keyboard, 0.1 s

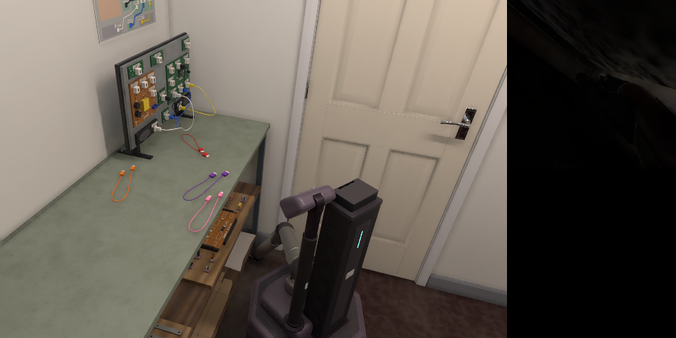R -78 1684 1706, -65 69 31, -63 -72 29, 31, tips 69 88 87, 32 129 110, 5 138 116, -21 130 111, -46 109 96. Base. Camera 1667, 4 53 85, 100 -7 0

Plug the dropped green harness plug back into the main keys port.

> x1 B 0 0 -0.1
